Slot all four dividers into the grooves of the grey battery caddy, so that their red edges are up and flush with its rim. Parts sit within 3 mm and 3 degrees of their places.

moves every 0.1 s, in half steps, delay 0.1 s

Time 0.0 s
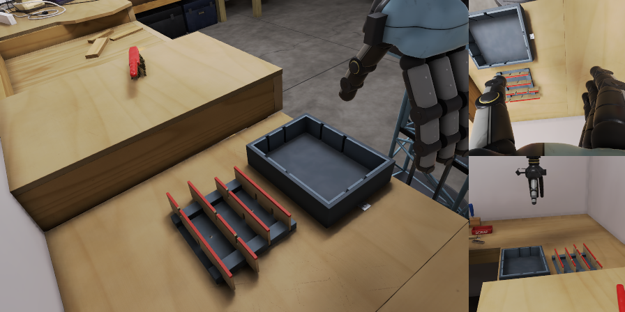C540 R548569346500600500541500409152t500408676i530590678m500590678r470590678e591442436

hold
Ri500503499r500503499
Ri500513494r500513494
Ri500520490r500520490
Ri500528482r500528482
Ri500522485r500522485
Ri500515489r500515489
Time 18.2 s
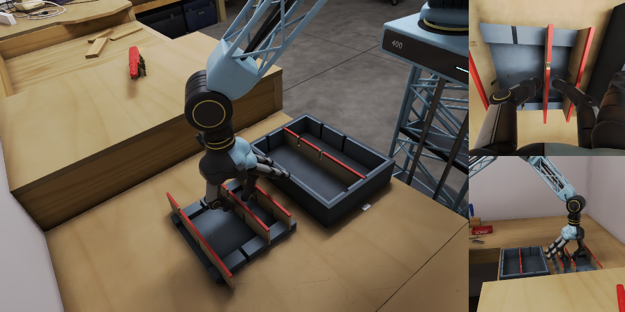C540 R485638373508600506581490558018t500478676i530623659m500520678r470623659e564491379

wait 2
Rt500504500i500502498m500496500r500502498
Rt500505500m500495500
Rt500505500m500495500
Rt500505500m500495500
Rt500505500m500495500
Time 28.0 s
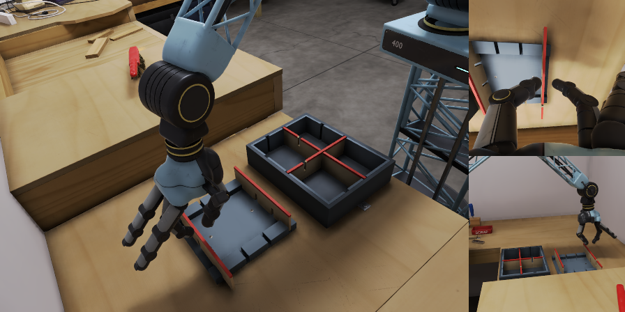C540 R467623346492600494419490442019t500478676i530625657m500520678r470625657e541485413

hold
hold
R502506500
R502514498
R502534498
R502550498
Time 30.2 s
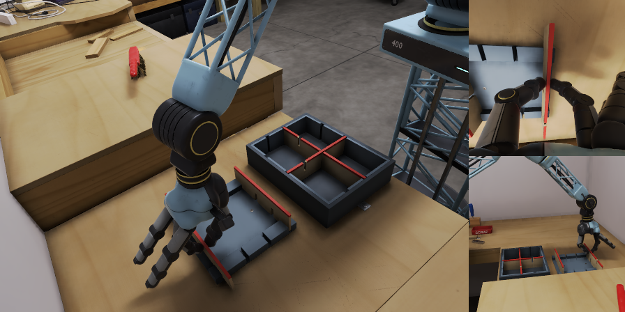C540 R467638345492600494419490442003t500486676i530625657m500513678r470625657e537493410

Rt500520489i500494506m500469482r500494506
Rt500529483i500493506m500459472r500493506
R500500500i500492506m500460474r500492506
R500496500i500492506m500460474r500492506
R500490500t500527485i500492506r500492506
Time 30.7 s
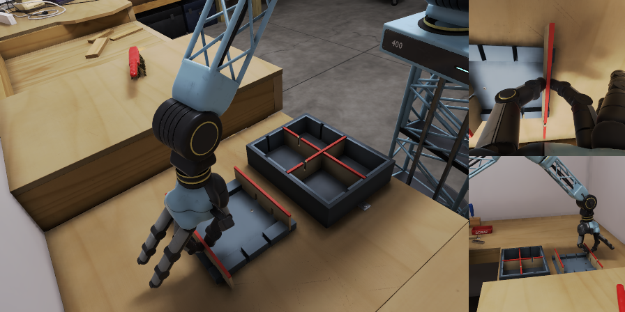C540 R467638345492600494419490442000t500488675i530617664m500510677r470617664e537493410

R500472500i500492505r500492505
R500448500i500492505r500492505
R500424500i500492505r500492505
R502412502i500492505r500492505
R504418504i500492504r500492504
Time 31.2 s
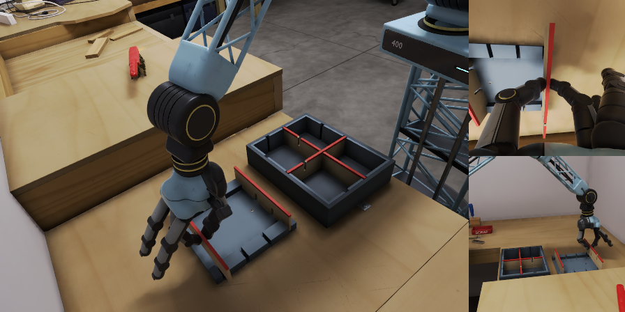C540 R467627345492599494419490442000t500488675i530605671m500510677r470605671e541486413

R508436506
R522462516
R544482531i500496501r500496501
R571496551
R591498565500500502500
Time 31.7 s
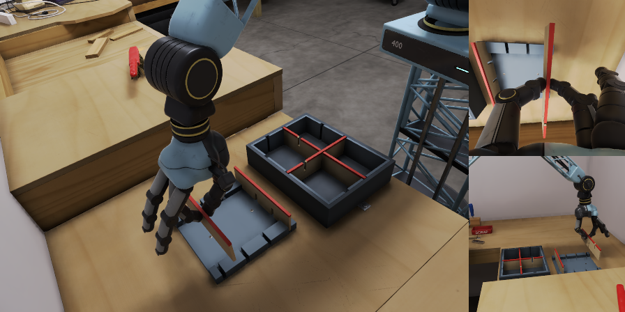C540 R474615350492599494419490442000t500488675i530596675m500510677r470596675e548475418

R605500574
R611500578e559432539
R611500580502500500500e559438539
R609500578
R611500578502500500500
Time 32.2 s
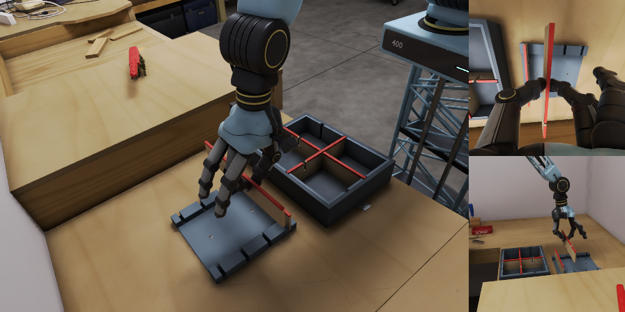C540 R500615369490599494419488442000t500488675i530595676m500510677r470595676e564458427

R611500578500500500500
R607502576500500500500
R601504570
R583510557502500500500
R559518539
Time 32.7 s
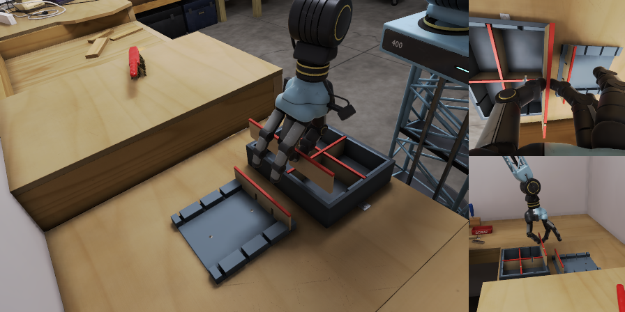C540 R527616387488599493419487442000t500488675i530595676m500510677r470595676e579447433

R532522524
R514518510
R504510504
hold
R500500500
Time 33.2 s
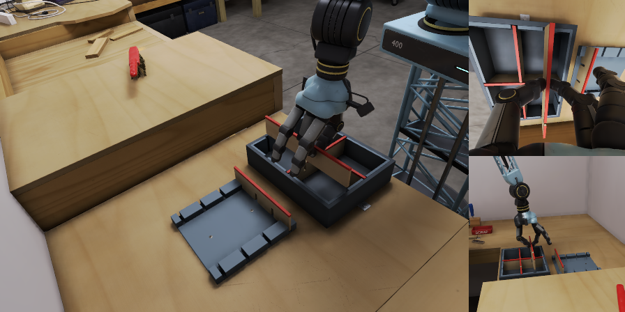C540 R533620392488599494419487442000t500488675i530595676m500510677r470595676e579448431

hold
hold
R498502500
R498504500
R498506500
R500506500
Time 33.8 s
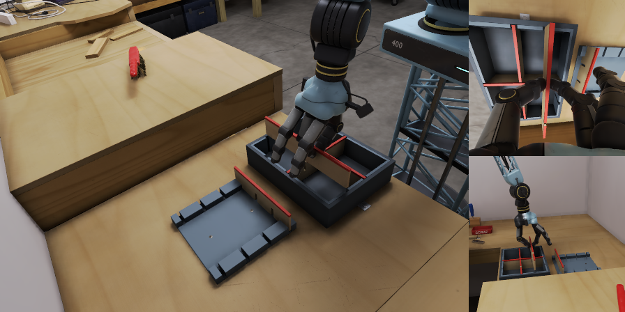C540 R533621392489599494419487442000t500488675i530595676m500510677r470595676e578448431

R500508500
R500508500
R500508500
R500506500
R500508500
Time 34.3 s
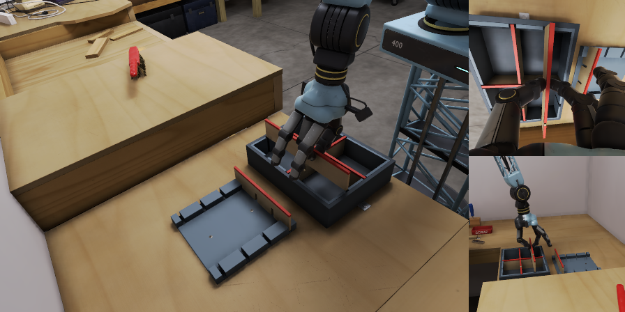C540 R533623392489599494419487442000t500488675i530595676m500510677r470595676e577449429

R500510500
R500510500
R500508502
R500506502
hold
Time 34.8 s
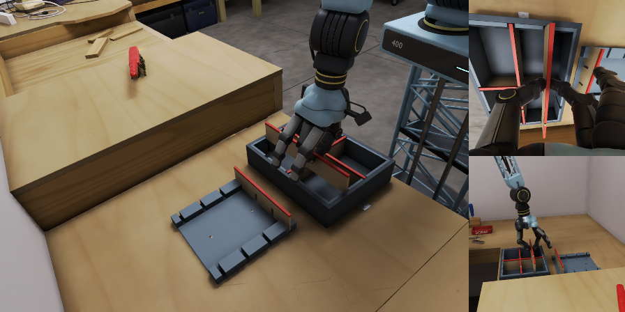C540 R533625392489599494419487443000t500488675i530595676m500510677r470595676e576450428

hold
hold
R500506500
R500512500
R500520498
R500522500
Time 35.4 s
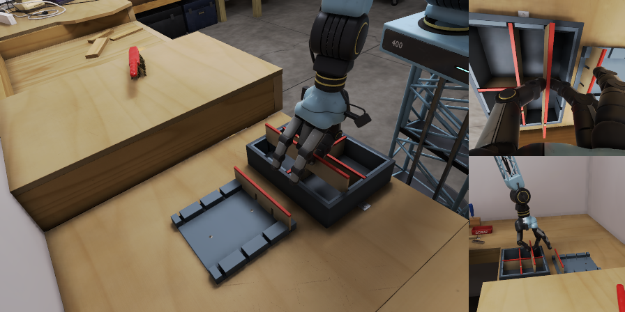C540 R533627392489599494419487442000t500488675i530595676m500510677r470595676e574452426

R500524500m500459473
R500524502
R500524500
R500524500
R500522500
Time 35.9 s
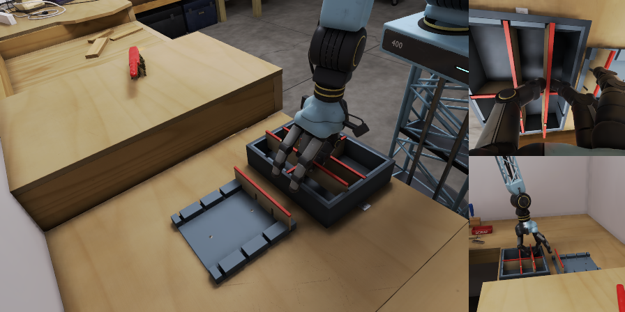C540 R533633392489599494419487442000t500488675i530595676m500510677r470595676e570456421

R500518500
R500514500
R500512500
hold
hold
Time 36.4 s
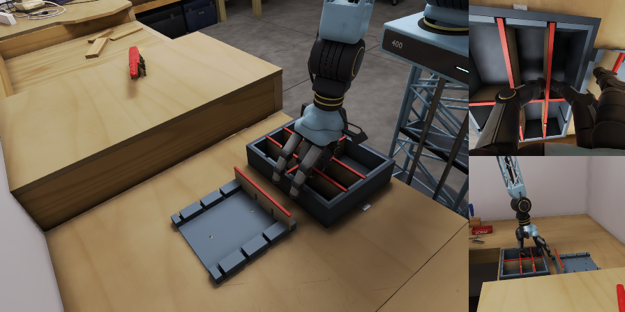C540 R533637392489599494419487442000t500488675i530595676m500510677r470595676e568458418

Rt500520490m500468481
R498500500502500498500t500507497m500488495
Rt500499500m500500501
R498496500m500501500
R500476500
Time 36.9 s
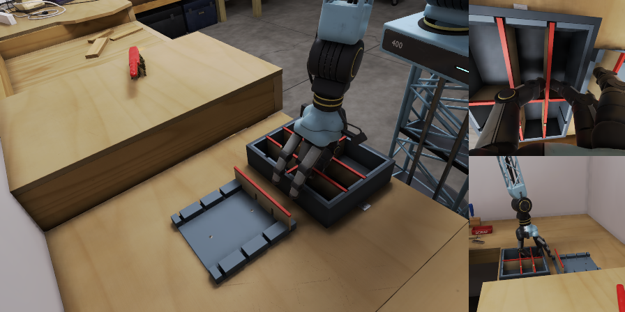C540 R533637392490599495419488442003t500486675i530595676m500512678r470595676e568458419

R500454500t500500499m500500499
R498432498t500498499i500502499m500502499r500502499
R490428496t500493500i500511495m500507500r500511495
R470446488t500492501i500516491r500516491
R448470481500500498500i500521488r500521488
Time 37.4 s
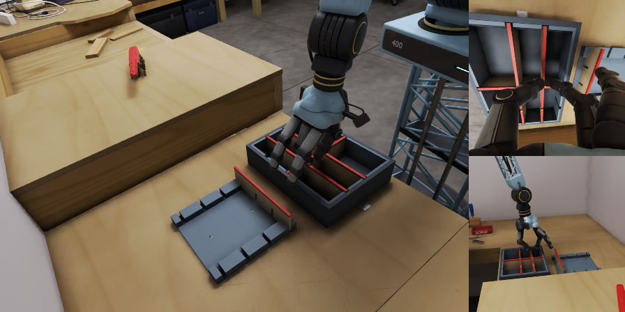C540 R530622391489599495419488442013t500481675i530603672m500517678r470603672e576450429

R418490469500500496500i500519487r500519487
R395498460i500514490r500514490
R389502458500500498500i500508493r500508494e430542503
R395504460500500498500r500504496e434542501
R420506469i500502498
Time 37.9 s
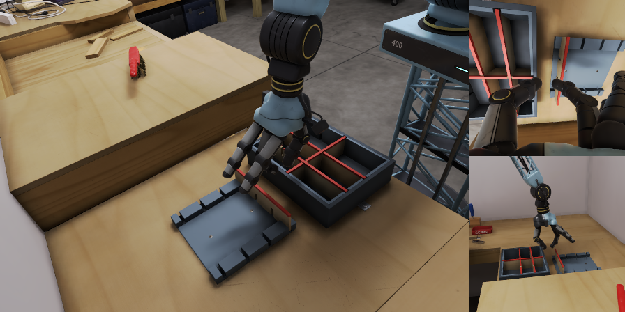C540 R506622381492600495419491442018t500478676i530623658m500520678r470624658e561458431

R446508479498500500500r500501499
R476508488r500503497
R490506496r500503497
Rr500505496
hold
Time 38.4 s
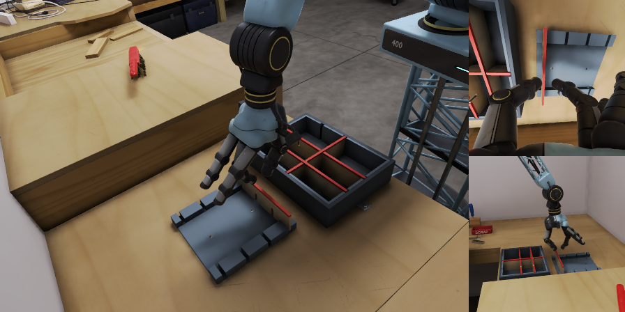C540 R499623378492600494419490442018t500478676i530624657m500520678r470620661e556462430

Rr500505496
Rr500504496
Rr500502498
R500502500
R500506500
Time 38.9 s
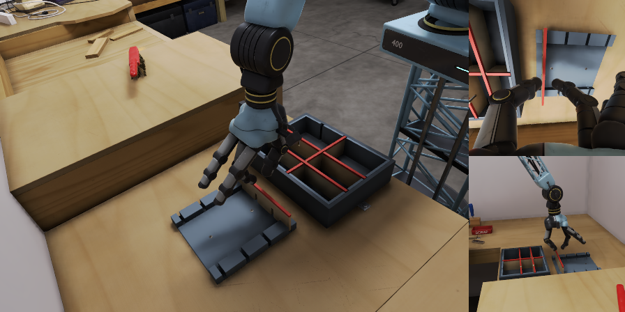C540 R499623378492600494419490442018t500478676i530624657m500520678r470625657e556462430

R500522500
R502540500
R502556500
R502560500
R500550500
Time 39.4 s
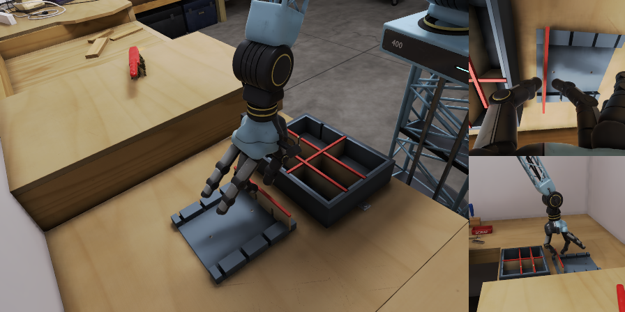C540 R499634378492600494419490442018t500478676i530624657m500520678r470625657e551468426

R500532500
R500514500
hold
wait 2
Rt500503500m500497500
Rt500505500m500496500
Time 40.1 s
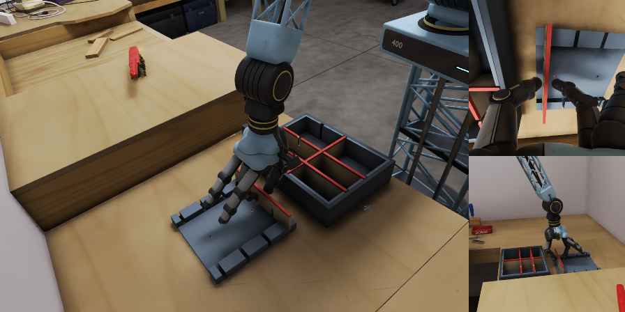C540 R499638378492600494419490442018t500478676i530624657m500520678r470625657e549470424

Rm500496500
Rt500505500m500495500
Rt500505500m500495500
Rt500505500m500495500
Rt500505500m500495500
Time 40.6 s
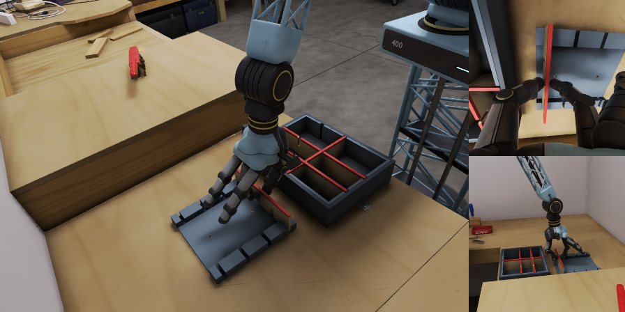C540 R499638378492600494419490442005t500485676i530624657m500513678r470625657e549470424

Rt500501500m500499500
Rt500510495i500497503m500483492r500496503
Rt500520489i500494505m500468481r500493506
Rt500528484i500493506m500458472r500493506
Rt500526485i500492506m500460474r500492506
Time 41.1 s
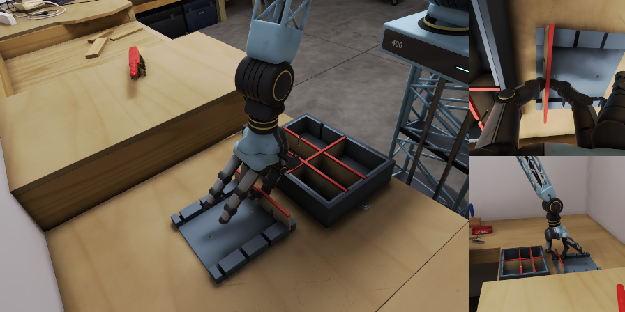C540 R499638378492600494419490442000t500488675i530621660m500511677r470621660e549470424

R498496500t500526485i500492506m500459474r500492506
R498492500i500492506r500492506
R500474500i500492505r500492505
R500450500i500492505r500492505
R500428502t500526486i500492505r500492505
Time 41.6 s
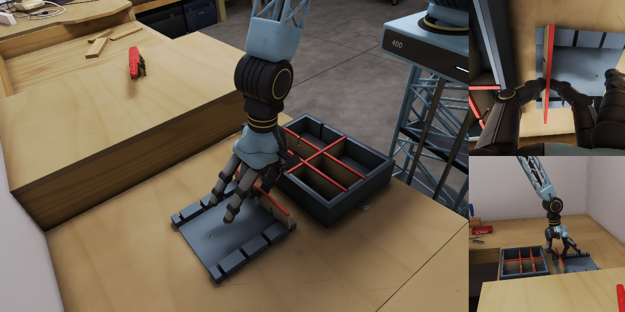C540 R499635378492600494419490442000t500488675i530609669m500511677r470609669e552467426

R500414502i500492505r500492505
R502418502500502500500i500492505r500492505
R504434504500504500500
R508460512500514500500
R514482526500528500500
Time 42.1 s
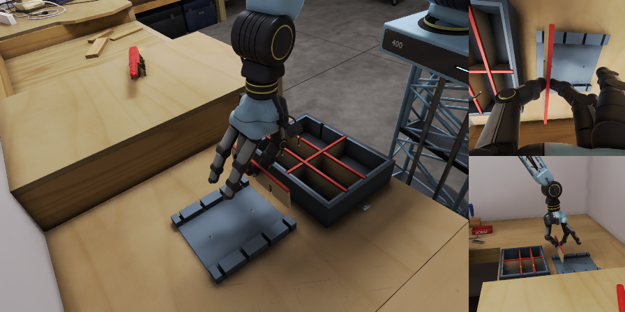C540 R500616379491599494418490444000t500488675i530599675m500511677r470599675e562457432

R525494542500544500500r500500499
R535498557500560500500
R539498567500572500500
R541500571500576502500i500500499r500497501
R541500571502578502500
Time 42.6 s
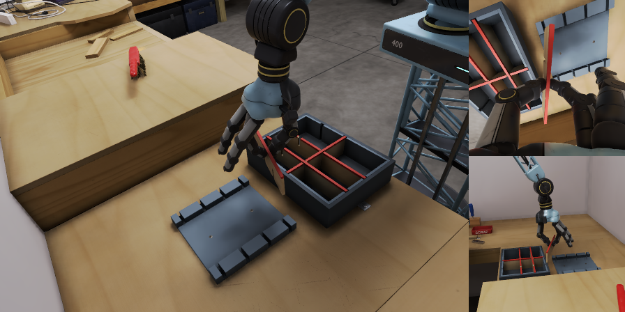C540 R507615392489599498401489488000t500488675i530598676m500511677r470598675e573451429

R543500571502578500500
R543500573502578500500i500497501
R543500575502578500500
R539502569504576500500
R537506563504570500500
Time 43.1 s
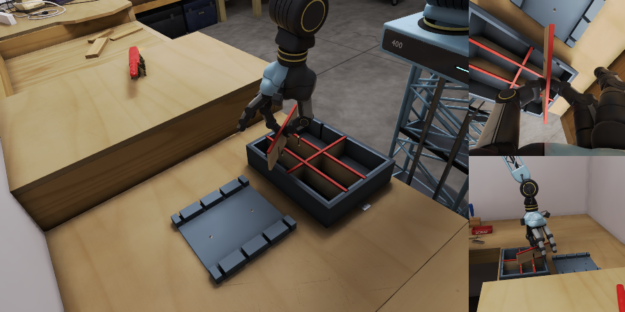C540 R518615410490599506417488554000t500488675i530595676m500511677r470595676e583448426

R529512552504556500500
R521520538502538500500e496506490
R510520520502522500500e488508492
R504518510e488508492
R502508502
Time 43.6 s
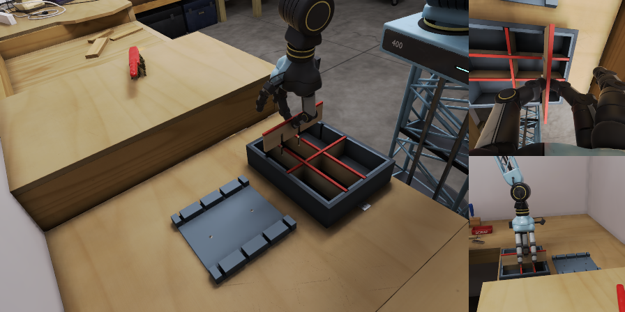C540 R523619420493599511442487581000t500488675i530595676m500511677r470595676e582449423

hold
R500500500
R500500500500500500500
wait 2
R502502500
R502504500
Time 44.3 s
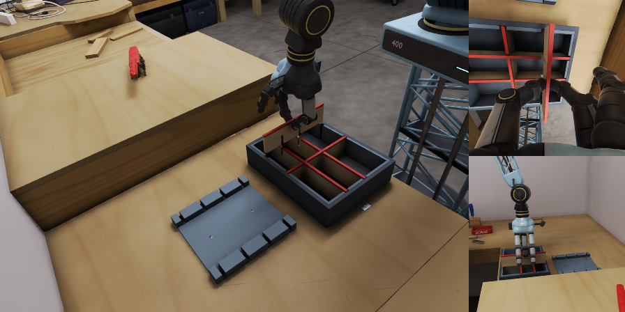C540 R523620421493599512442487581000t500488675i530595676m500511677r470595676e582449423

R504506498
R502508498
R502508500
R500508500
R500508500
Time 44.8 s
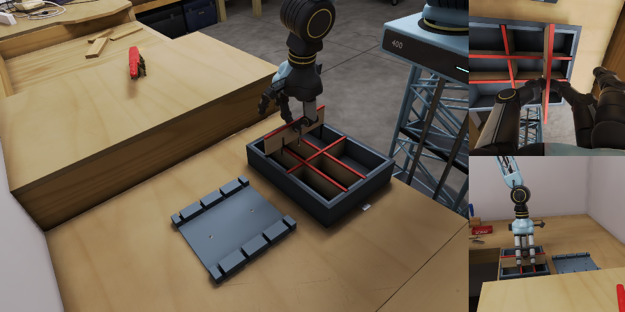C540 R524621420493599512442487581000t500488675i530595676m500511677r470595676e581450422

R500508500
R500510500
R500510500
R500510500
R500508500
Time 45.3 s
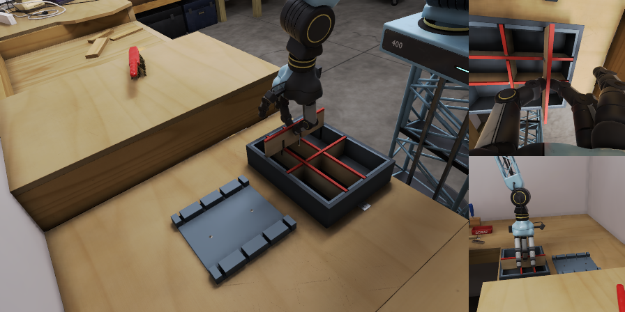C540 R524624420494599512442487581000t500488675i530595676m500511677r470595676e579451420

R500506502
hold
R500500500
hold
hold
R500506500
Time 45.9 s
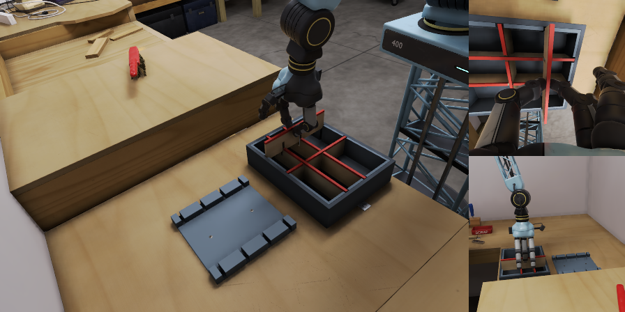C540 R524625420493599512442487581000t500488675i530595676m500511677r470595676e578452420

R500512500
R500520500
R500522500
R500524502
R500524500
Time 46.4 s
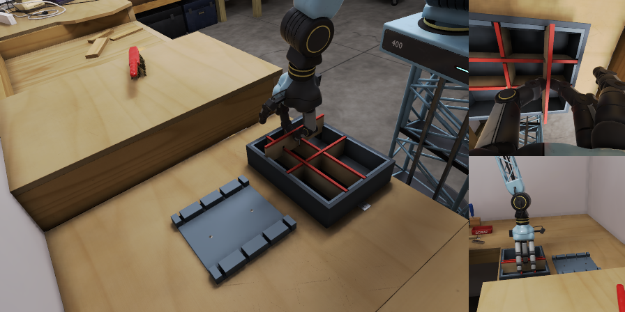C540 R524630420494599512442487581000t500488675i530595676m500511677r470595676e574455418

R500524500
R500524500
R500522500
R500520500
R500514500
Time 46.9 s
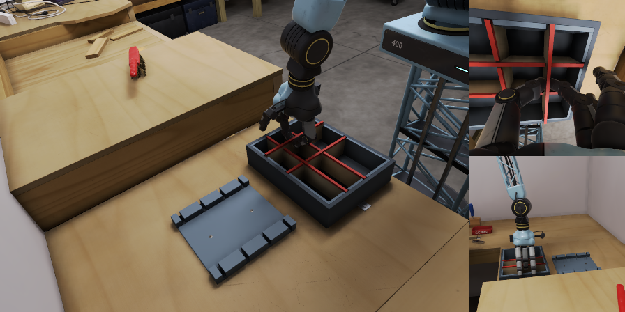C540 R524636420494599512442487581000t500488675i530595676m500511677r470595676e570459415

R500510502
R500506502
hold
hold
R500502500498500500500t500513494m500477489
Rt500501500m500499500
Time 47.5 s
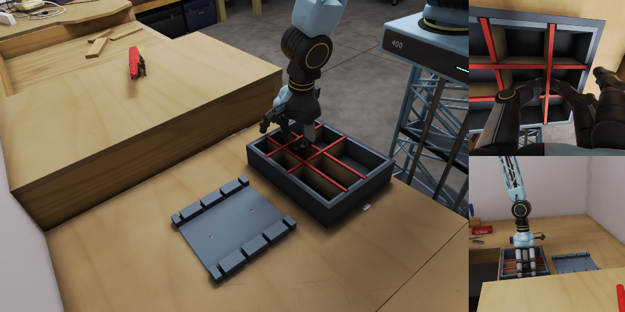C540 R524637420493599511442487581000t500488675i530595676m500511677r470595676e568459415

R498500502498500498500t500499500m500501500
R500496500
R500478502t500499499
R500452502498500500500m500500499
R500420500t500496499i500502499m500504499r500502499
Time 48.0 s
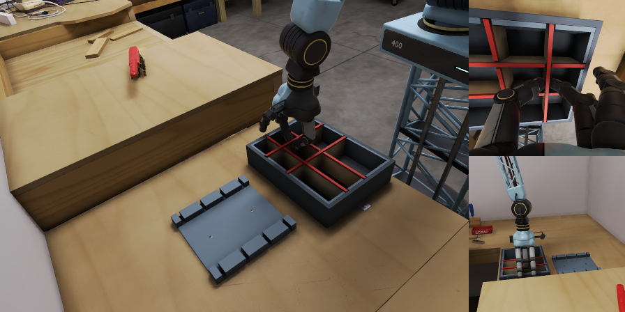C540 R524632420494599510442488581004t500486675i530595676m500513677r470595676e571456419

R500402500498500498500t500492500i500515492m500507500r500515492
R500400500t500493501i500517491m500507501r500517491
R500414500498500498500i500517490r500517490
R500442502i500515490r500515489
R500468500500500498500t500498501i500513490r500513490
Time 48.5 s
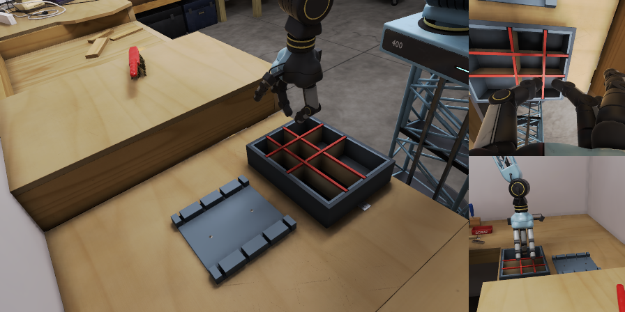C540 R524611421495600508442490581017t500479675i530614665m500519678r470614665e588444430

Ri500510492r500510492
Ri500506495
R500500500r500503498
hold
hold
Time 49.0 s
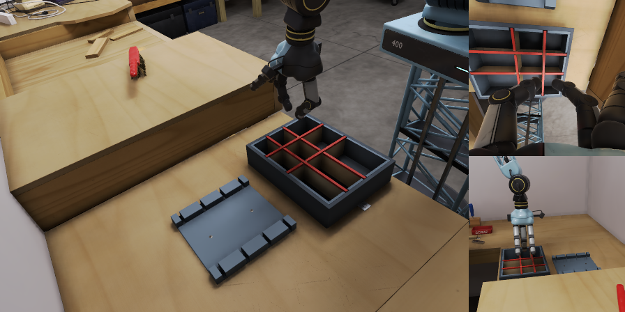C540 R524609420495600509442490581018t500478676i530625657m500520678r470625657e589444431

hold
hold
hold
hold
hold
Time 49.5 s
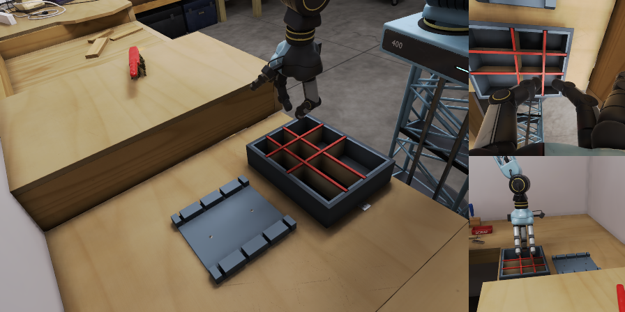C540 R524609420495600509442490581018t500478676i530625657m500520678r470625657e589444431

done
